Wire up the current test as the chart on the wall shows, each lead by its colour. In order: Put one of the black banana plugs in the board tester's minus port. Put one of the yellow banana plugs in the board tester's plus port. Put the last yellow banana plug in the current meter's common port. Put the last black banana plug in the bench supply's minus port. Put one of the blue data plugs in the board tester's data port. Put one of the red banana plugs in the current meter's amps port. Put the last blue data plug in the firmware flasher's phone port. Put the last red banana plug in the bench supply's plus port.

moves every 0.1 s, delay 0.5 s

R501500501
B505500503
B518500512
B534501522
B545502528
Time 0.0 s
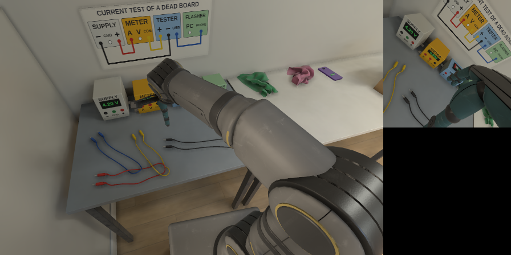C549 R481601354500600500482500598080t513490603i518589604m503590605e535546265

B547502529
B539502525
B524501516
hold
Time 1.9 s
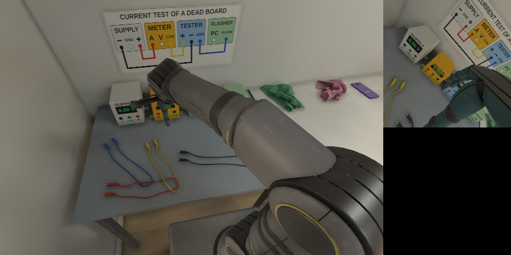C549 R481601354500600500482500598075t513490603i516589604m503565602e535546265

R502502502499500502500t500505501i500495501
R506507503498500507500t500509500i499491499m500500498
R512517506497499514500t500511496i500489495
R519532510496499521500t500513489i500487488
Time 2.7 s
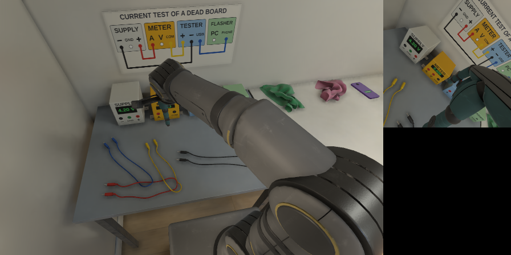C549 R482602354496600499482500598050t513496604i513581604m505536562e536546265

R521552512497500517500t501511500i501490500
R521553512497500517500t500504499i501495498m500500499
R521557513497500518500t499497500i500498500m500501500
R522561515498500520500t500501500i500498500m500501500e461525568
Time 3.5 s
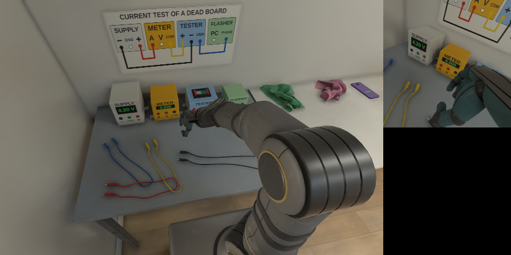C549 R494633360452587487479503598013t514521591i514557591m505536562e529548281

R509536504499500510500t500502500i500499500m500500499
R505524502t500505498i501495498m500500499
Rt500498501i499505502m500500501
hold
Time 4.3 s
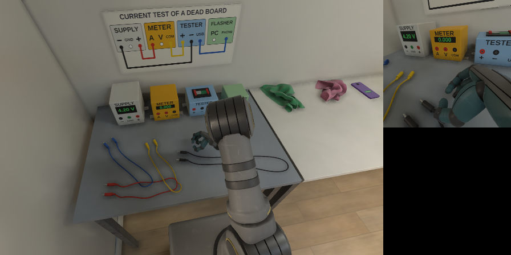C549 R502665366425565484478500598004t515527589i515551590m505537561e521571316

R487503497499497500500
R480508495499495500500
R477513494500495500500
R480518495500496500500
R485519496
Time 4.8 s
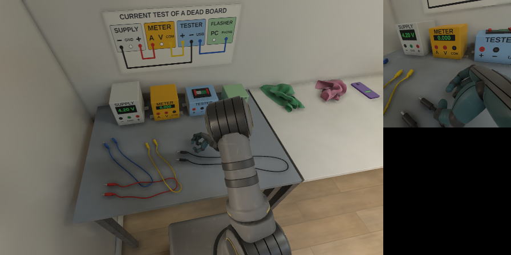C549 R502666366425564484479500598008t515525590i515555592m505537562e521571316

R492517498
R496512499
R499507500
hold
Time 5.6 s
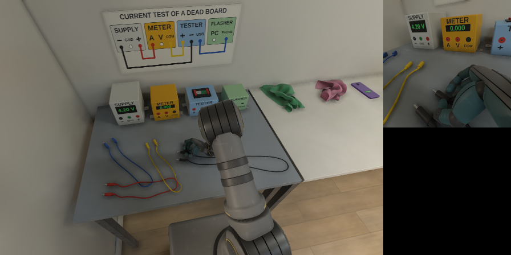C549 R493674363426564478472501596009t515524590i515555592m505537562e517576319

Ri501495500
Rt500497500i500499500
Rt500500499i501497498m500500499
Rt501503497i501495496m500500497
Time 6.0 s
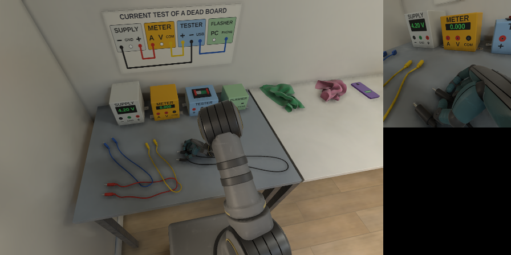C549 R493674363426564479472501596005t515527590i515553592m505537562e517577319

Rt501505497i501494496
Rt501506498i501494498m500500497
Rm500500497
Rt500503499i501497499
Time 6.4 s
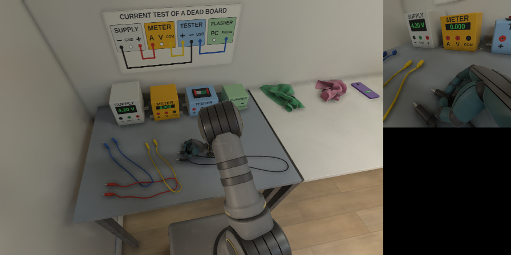C549 R493674363426564479473501596004t515527591i515551592m505537562e517576319

Rt500502499i500498499m500500497
hold
Rm500500498
Rt500503499i501497499
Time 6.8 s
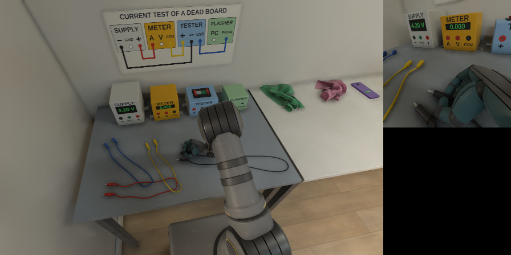C549 R493674363426564479473501596002t515528590i516548591m505537558e517576319

Rt500506498i501494498
Rt501509496i502491495
R501497500t501511495i502490494m500501499
R501492500i502489494m500501498
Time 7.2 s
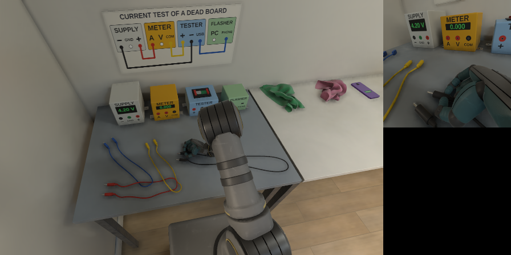C549 R493674363426564479472501596002t515528590i515548591m505537556e517576319

R501482502500501500500t501511495e498488491
R502472505500504500500
R503466512499512499500
R506465520498523498500
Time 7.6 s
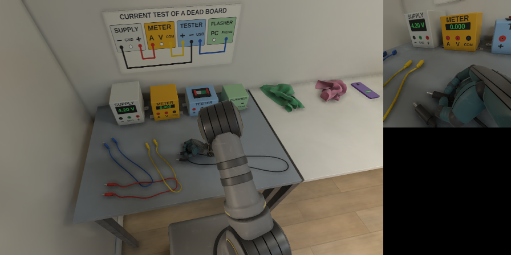C549 R493674363426564479473501596001t515528590i518548592m505537555e517576319

R510469527497532496500
R514475533496538496500
R519482537495541496500t502512494i503488492
R523488540494542497500t502515492i503486490
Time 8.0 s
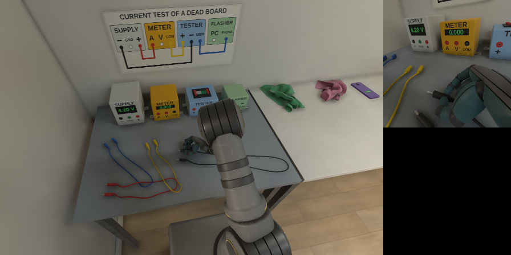C549 R493667365426565482477501597002t515528590i515548592m505538553e517571315

R526492541494543497500t502517491i504484489
R528497541494543497500t502519489i504482487e475505493
R528500539493543498500t503521487i505480485e462515495
R527503538493542499500t503523484i505479482e452526498
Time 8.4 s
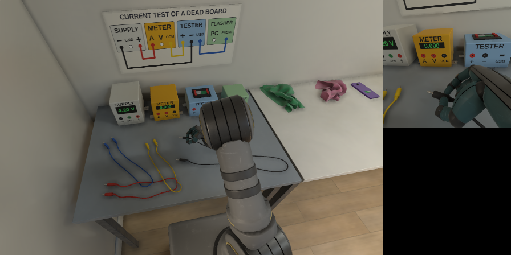C549 R497659374426567504510504599002t515528590i515548592m505538553e517563307

R524505537494542500500e450534500
R520507535495543500500
R516509533496540500500
R511511529496536500500
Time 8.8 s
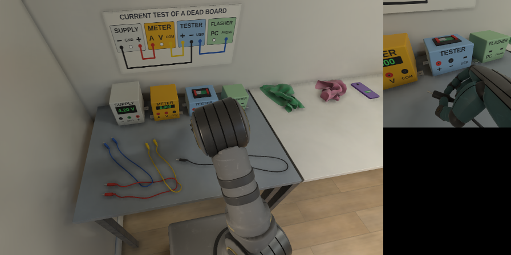C549 R507657390440571536560511579001t515529590i515548592m505538553e511562303

R508513526497527501500e498526522
R504512523498517500500e506520522
R502509520e510514519
R501505516500503500500t503519487i504481485m500500499e509509514
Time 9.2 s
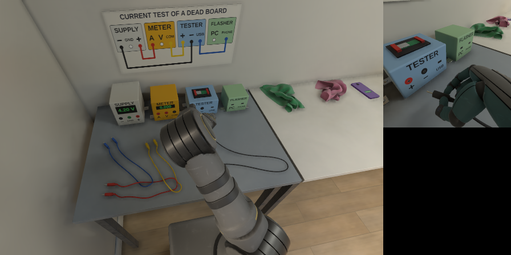C549 R515659402461574554589516542001t515529591i516548592m505538553e498572304

R500503510t502515491i503485489m500501498e506505508
Rt501511494i502488492e504502504
R500500502
Rm500500501
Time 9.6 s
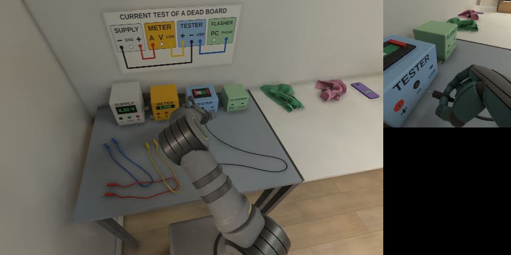C549 R517663409474576559596518520001t515529591i516548592m505538553e497579309

hold
hold
R501499501501502500500
R501499501502505500500
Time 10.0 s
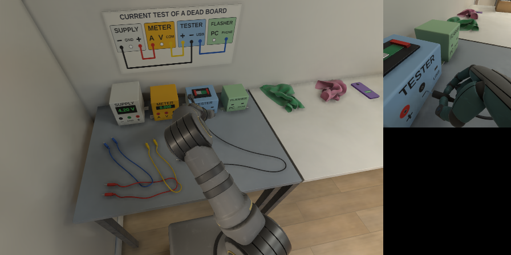C549 R517664413475576560597518518002t515529591i517548592m505539551e500581313

R501499502502506500500
R501499503502505500500e500503502
hold
R500499503
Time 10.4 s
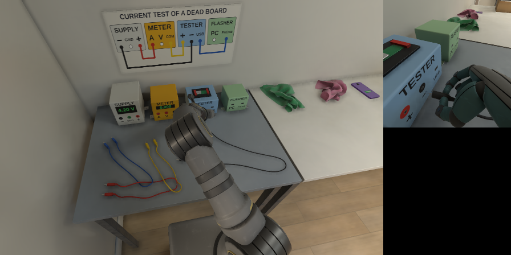C549 R517664413475576560597518518002t514529591i517548592m505539552e500581313

R500499504
R500500505e507500505
R500500505t502511494m500499500e509499506
R500500505
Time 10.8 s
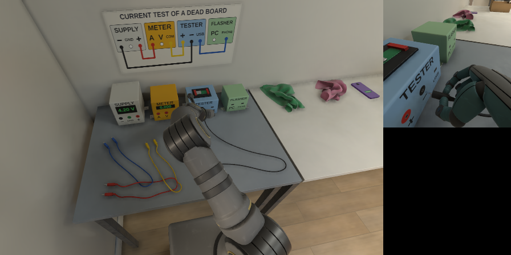C549 R517663414478575563598517513002t514529591i517548592m505539552e499582313

R500499504
hold
hold
Rt503513493i501486490
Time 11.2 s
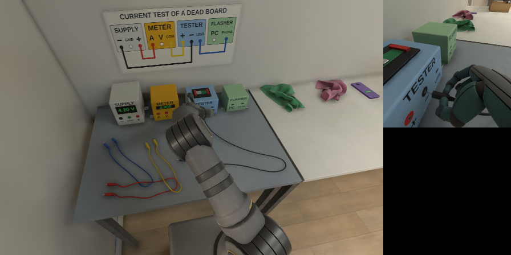C549 R517664415479574563598517513002t514529591i517548592m505538552e501582315

Rt503515492i501484489
Rt504518490i502483487
Rt504516492i503485489
Rt504518490i503483487
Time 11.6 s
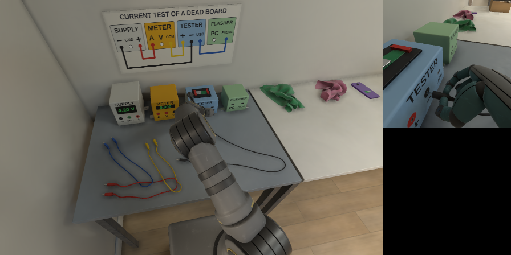C549 R517663416479574563598517513001t515529590i517548592m505538552e502582316

R501500500502502501500t504517490
R501500501507503501500t504516491i504485489
R501500501511504501500t503514493i503486491e485509495
R500500502514505502500t503512494i503488492
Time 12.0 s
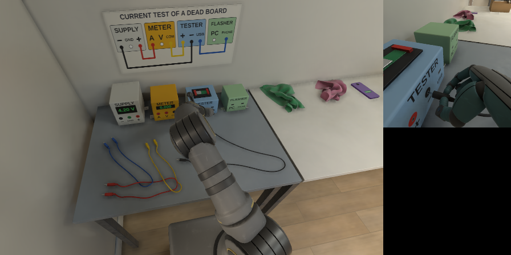C549 R516663416478574563598517513001t514529590i516548592m505538552e502582316

R500500502513504502500t502510495i502490493
Rt502506498i502493496e487510495
Rt501505498i501495496
hold
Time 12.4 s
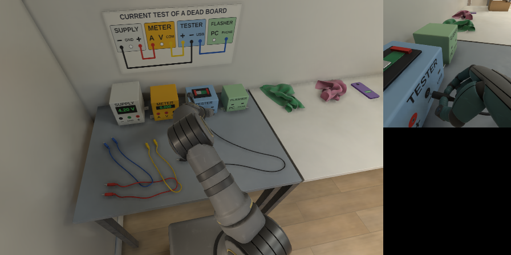C549 R516663416479572567598517512001t515529590i515548592m505538552e501583315

Rt500507497i501493497
Rt500505498i501495498
Rm500500501
Rt500504498
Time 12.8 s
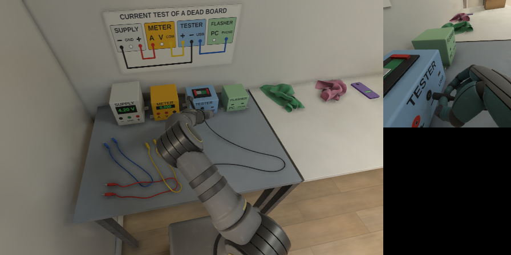C549 R517663417481562576598518510002t516528591i516548592m505538552e495587312

Rm500500502
hold
hold
hold
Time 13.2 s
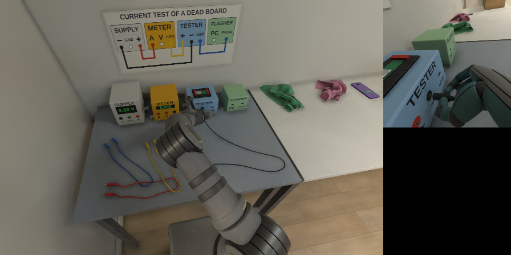C549 R516663417481562576598518510002t515528591i516548592m505538553e495587312

hold
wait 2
Rt501507497i501493496
R500499501499502500500t501511495i502490494
R500499502498503499500t501512494i502489493m500500499
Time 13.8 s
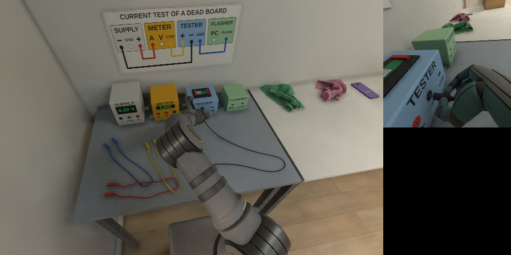C549 R516663417481562576598518510002t515528591i515548592m505538554e495587312

R499498503497504499500
R499498504496503499500t502514492i501486491
R499498505497502500500t503516491i499485490m500500499
R499499506t504518489i499483488
R499500507t505520488i503480485
R499499508t504518489i503482486
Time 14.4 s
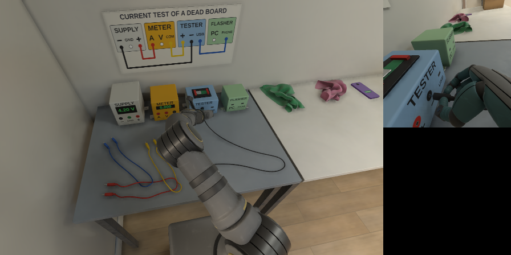C549 R516663417483563576598517508001t514529590i518548592m505538554e496587313

R498499508t505520487i504480484
R498499509t506522485i505478482
R498500509t507523484i506477481
R498500509
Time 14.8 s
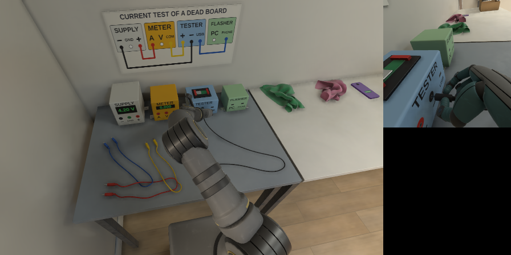C549 R516663418485565574598517505001t513529590i516549593m505538553e498587315

hold
Ri506477481
hold
hold
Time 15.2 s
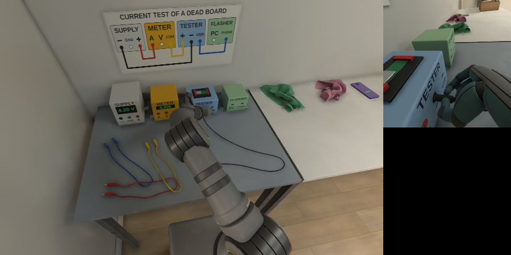C549 R516662420485565574598517505001t512529590i515549593m505538553e499587317

R499501504
R499501502
R500501500
R500501498
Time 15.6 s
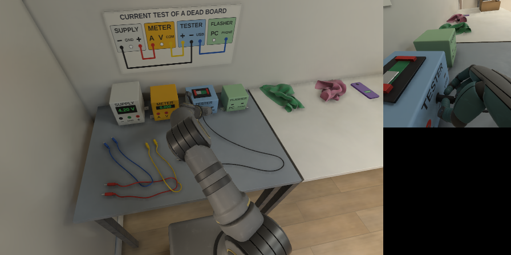C549 R516662421485565574598517505001t511529591i515549593m505538553e500588317

hold
hold
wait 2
Rt503513493i502487492
R501499500t499500500i500499500
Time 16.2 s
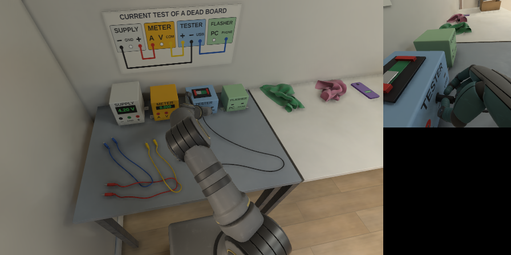C549 R516662420485565574598517505001t512529591i515549593m505538553e499587316

Rt500499500i500501500
R501498501t499498500i499502500
R501498501t500497500i499503500
R501496500t501495500i499506500m500499502
R501492499t502493500i499507499m500500505
R502486496t502495500m500500505
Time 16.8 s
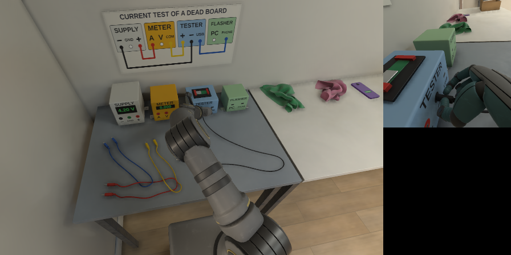C549 R516662420485565574598517505001t512529591i517548593m505538553e499587316

R503479489m500500505
R505473481m500500505
R506471476m500499504
R506474475
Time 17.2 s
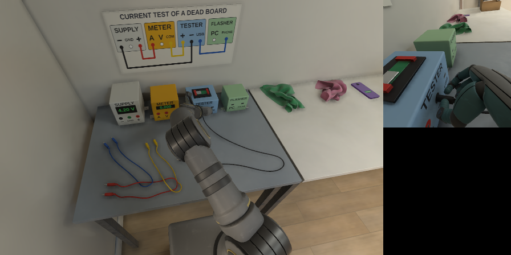C549 R516662420485565574598517505007t512526591i515553593m505537554e500586316

R504483481m500500501
hold
R502497496
hold
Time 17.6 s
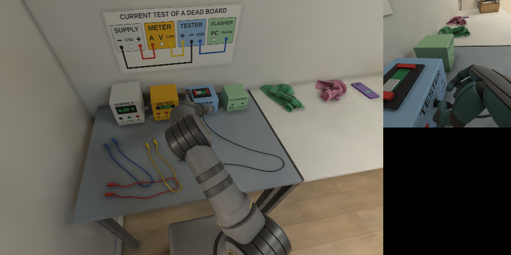C549 R517655416485565574598517505012t514522591i515557592m505537560e500578311

R501499500
hold
R496498497500498499500t501502499i500498499
R488495490501493498500t501507497i501493497m500500499
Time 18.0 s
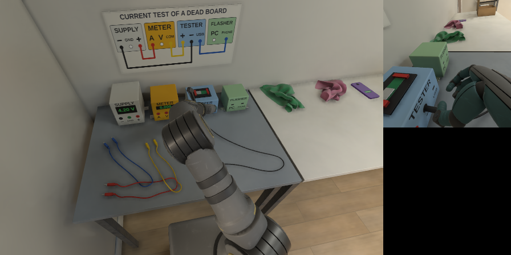C549 R518649410485565574598517505012t514522591i515557592m505537562e500573307

R475495480501486497500t500503499i500497499m499500500
R461498468502479496500t501507498i501493498m500500498e472494461
R450503460502475495500t500498501i499502501m500500501e460503450
R444509455502475495500e450518441
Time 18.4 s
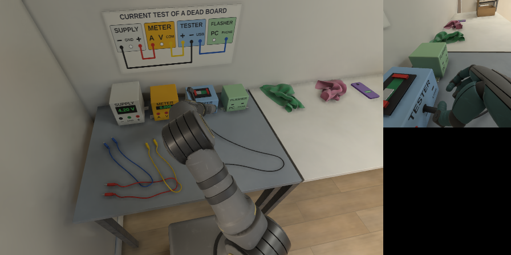C549 R517649410485565574598517506012t514522591i515557592m505537562e500573307

R442513454502476496500e448533435
R442516454503477496500t500498501e450547430
R442518454504477496500e457560427
R443520455504476496500e467570427
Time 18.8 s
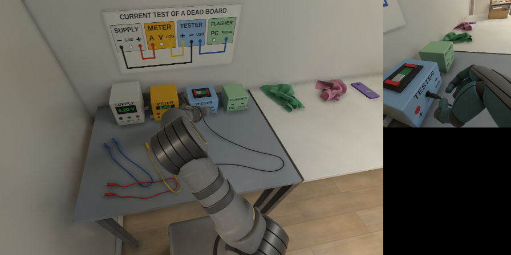C549 R506648401473565571596512525003t515528589i515551590m505537561e492571296

R448524459503476496500e479574434
R455525465503477497500e490572445
R466525473503482498500
R477521483502488499500
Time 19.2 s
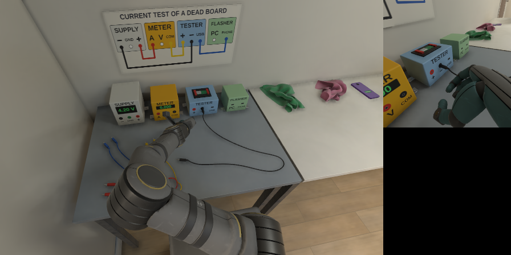C549 R487654386458565564586506550009t515524590i515554591m505537563e476584274

R488516490501493499500
R495509496
hold
hold
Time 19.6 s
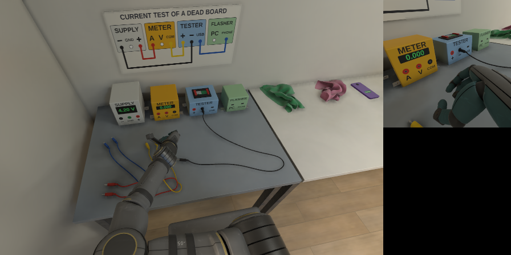C549 R470663373446564554571501570009t515524591i515554591m505537563e470608255

hold
hold
hold
hold
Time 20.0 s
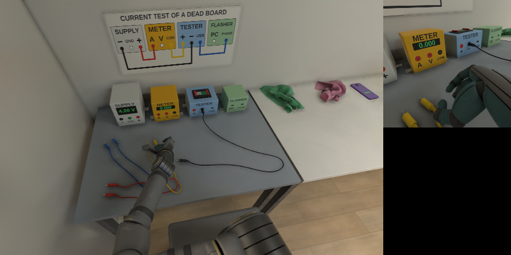C549 R467667371443564551567500575009t515524591i515554591m505537563e471615252

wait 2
R496501506
R490503511500499500500
R485508516500498501500
R483513517500497501500
R486518515
R489519511
R494517506
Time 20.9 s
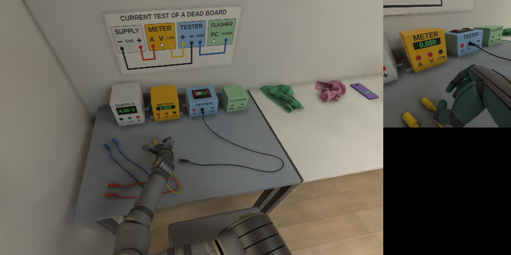C549 R466667372443564551566500575009t515524591i515554591m505537563e471615253

R497512503
R499507501
hold
hold
